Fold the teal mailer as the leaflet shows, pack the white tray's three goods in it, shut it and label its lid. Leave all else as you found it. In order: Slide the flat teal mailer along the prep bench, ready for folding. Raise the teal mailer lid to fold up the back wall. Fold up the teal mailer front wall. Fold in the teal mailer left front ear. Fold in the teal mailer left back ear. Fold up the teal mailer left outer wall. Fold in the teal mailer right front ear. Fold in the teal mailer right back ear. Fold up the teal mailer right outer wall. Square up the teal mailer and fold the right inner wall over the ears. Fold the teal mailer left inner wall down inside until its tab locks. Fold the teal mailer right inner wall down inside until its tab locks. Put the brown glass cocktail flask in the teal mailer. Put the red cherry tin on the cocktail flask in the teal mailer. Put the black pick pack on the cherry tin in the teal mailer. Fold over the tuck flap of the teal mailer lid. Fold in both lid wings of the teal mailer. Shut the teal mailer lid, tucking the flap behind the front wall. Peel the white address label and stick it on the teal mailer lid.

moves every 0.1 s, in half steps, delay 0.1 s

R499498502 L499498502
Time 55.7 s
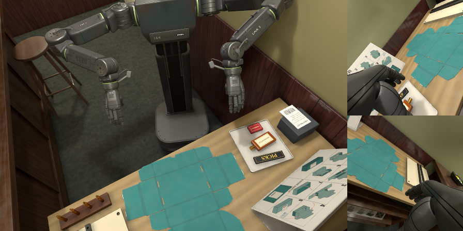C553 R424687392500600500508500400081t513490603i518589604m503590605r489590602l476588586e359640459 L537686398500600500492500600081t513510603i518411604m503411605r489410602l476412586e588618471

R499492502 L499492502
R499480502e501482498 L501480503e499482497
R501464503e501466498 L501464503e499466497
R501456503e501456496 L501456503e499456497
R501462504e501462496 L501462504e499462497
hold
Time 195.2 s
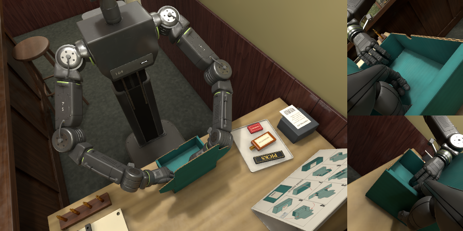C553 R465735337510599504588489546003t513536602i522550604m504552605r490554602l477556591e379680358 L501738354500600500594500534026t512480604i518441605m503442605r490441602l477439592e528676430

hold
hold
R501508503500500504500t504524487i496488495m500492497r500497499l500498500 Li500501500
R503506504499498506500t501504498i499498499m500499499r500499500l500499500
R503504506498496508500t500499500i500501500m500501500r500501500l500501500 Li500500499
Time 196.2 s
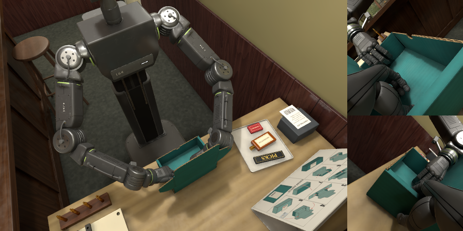C553 R466735338505600502588495547011t513531603i523554604m505555605r490557602l478559591e380679358 L501739353500600500594500534025t512481604i517443605m503442605r490441602l477439592e528676430

Rt500488502i498505501r500501500l499501500
Rt500494502i497500501l500499500 Li500497501
Rt500498501i497499501m500500501
Ri497499500
Rt500501500
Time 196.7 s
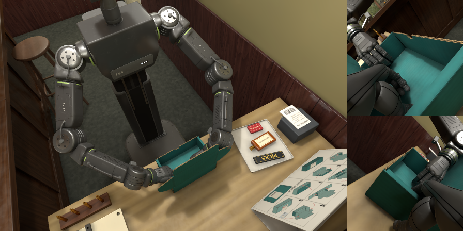C553 R466735338505600502588495547027t512519605i519559606m504559605r490559602l477561591e380679358 L501738353500600500594500534024t512479605i517442606m503442605r490441602l477439592e528676430

Lt501502500
Li500498500
hold
Lt501502500i501498500
R499498502
hold
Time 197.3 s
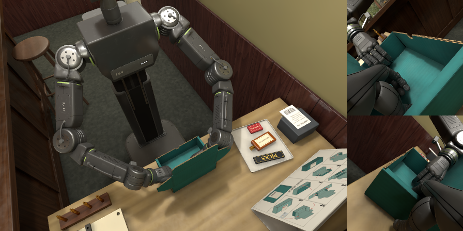C553 R466735338505600502588495547026t513520605i517559605m504559606r490559602l477561591e380679358 L501738353500600500594500534025t513479605i518441605m503442605r490441602l477439592e528676430

Li500498500
hold
hold
R498476504499500502500
R496452507498500504500
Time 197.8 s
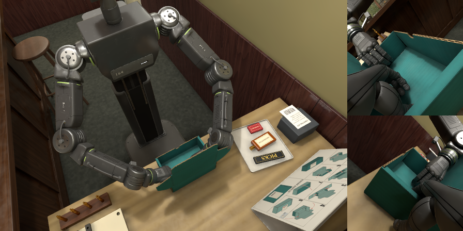C553 R466735338505600502588495547026t513520605i517559605m504559606r490559602l477561591e380679358 L501738353500600500594500534026t513480604i518441605m503442605r490441602l477439592e528676430

R496432507497500505500
R497426510499500506500e488464480 Lt500502500
R497424510497500505500 Li499499501
R493426510499500506500
R476444510 Li499499501
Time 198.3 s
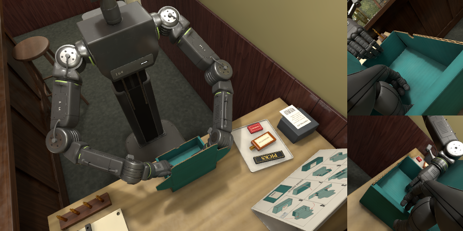C553 R465723339502600500588498547026t513520605i517559605m504559606r490559602l477561591e378674355 L501738353500600500594500534027t513481604i518441605m503442605r490441602l477439592e528676430

R461466509 Lt500499500
R464486508
R475494505 L499502502i501500500
hold
hold
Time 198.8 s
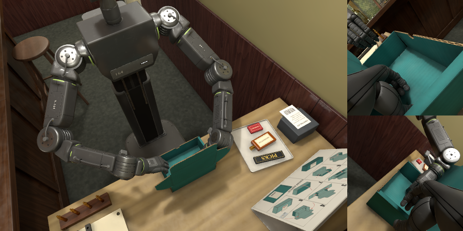C553 R460717340500600500588500547026t513520605i517559605m504559606r490559602l477561591e372670354 L501738353500600500594500534026t513480604i517441606m503442605r490441602l477439592e528676430

hold
hold
R499510506500502500500
R499518511498506499500
R499524511
R500524509
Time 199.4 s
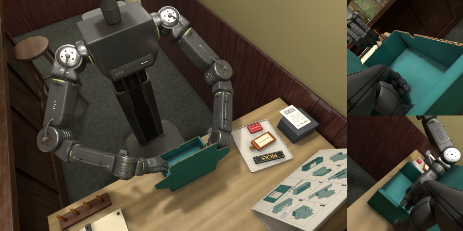C553 R459718341500600500589500547026t513520605i517559605m504559606r490559602l477561591e371671354 L501738353500600500594500534026t513480604i518441606m503442605r490441602l477439592e528676430

R500524504
R499524502 Li500500499
R497530501m499501500
R497534501i500502501
R496534500500500504500m499503501
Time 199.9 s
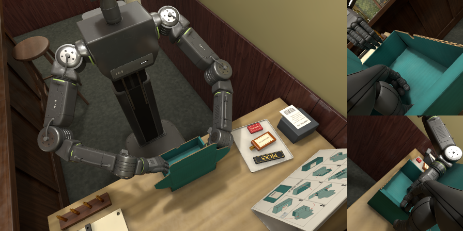C553 R460720342502600500589498545024t513520605i517557604m504557604r490559602l477561591e371672355 L501738354500600500594500534026t513480604i518441605m503442605r490441602l477439592e528676430

Ri501504502
Ri501505503m500505502 Li500500501
Rm500505503
R494532499i501506503m500506503
Ri501507503
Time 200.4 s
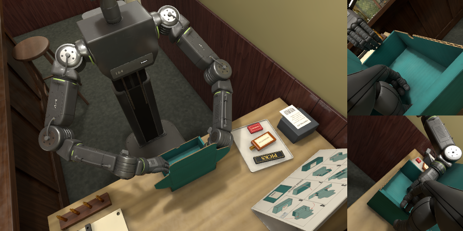C553 R460721342502600501589498545023t513520605i518555604m504556604r490559602l477561591e371672355 L501738354500600500594500534026t513480604i518442605m503442605r490441602l477439592e528676430

R494530499i501508503m499507503 Lt500503500i500497500m500496500r500497500l499497500
R494514499 Lt500509500i500490500m500491501r500491500l499492500
R501502498500500500500i500509504 Lt500514500i499482499m500486500r500486500l500487500
Rm499507503 Lt500519500i499474498m500483500r500484501l500484498
Ri500508502 Lt500518500i499471497m500479500r500483500l500485496
R502506501i500509501m500499500 Li500482498m500480500l500491497
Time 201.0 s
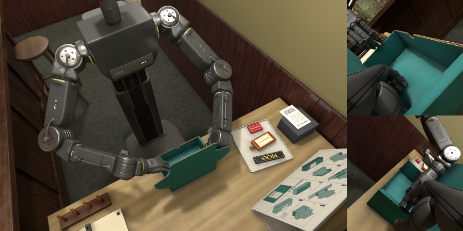C553 R460720341503600501589497545027t513520605i518557607m503562607r490559602l477561591e371672355 L501739354500600500594500534051t513492605i517426605m503431605r490428602l477426591e528676430

Ri500504499m501496498 Li501498501m500483499
Ri500496498m501495498 Li501508502m500487499
R498484504i500494498 L493482505t500494501i500503501m500502500
R498460504 L486448504t501480501i500506501m500512501
R496444500504508502500 L480412507t502466499i499512502m500517501
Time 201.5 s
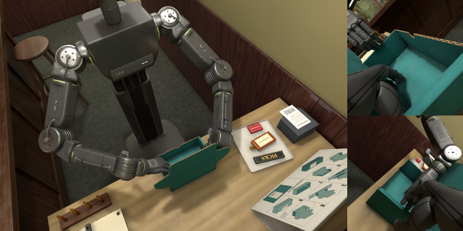C553 R460721341502600501589497545028t513520605i518561606m503560606r490559602l477561591e371673355 L501738353500600500594500534079t512503605i518415605m503409604r490417602l477417588e528676430

R488442496510522503500 L480388516t500507499i500503501m500502501
R481448492516536504500 L491382529500492500500m500497500
R475454491518544505500 L508394543500480500500
R473456490519548506500 L528418549500466500500i500498499e556466564
R473458490520548504500 L545450552499456502500m500499500e552474576
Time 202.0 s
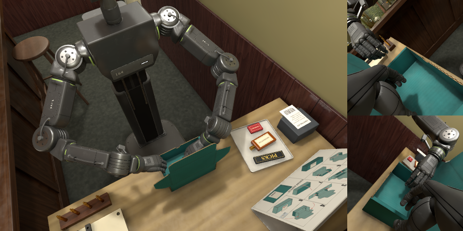C553 R458711340501600507595497531026t513520605i518559605m503559605r490559602l477561591e367669354 L499719357501600500593499537071t513501605i517418606m503418605r490417602l477417588e536670435

R477458488520550504500 L555472550501452503500e546478579
R478456486520550502500 L557486549501450503500
R479452484521550500500 L558490547502448501500
R480450482520550497500 L561492547500448500500
R485446481521548495500 L562494545500446500500
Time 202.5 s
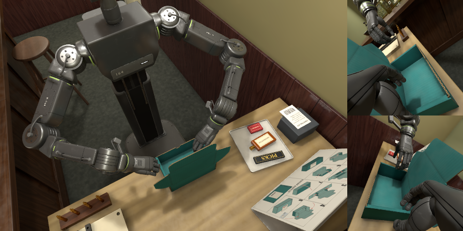C553 R454702338503598520600497497026t513520605i518559605m503559605r490559602l477561591e360665355 L509713366500600500577500564075t513505605i517417605m503417605r490417602l477417588e545665451

R486446479520548493500 L565494544500446500500
R490442476519548490500 L567496541500446500500
R493440476518548487500e473476504 L570498538500448500500
R495438475517548486500 L576502532500448500500
R498438474517548484500 L581504528500448500500
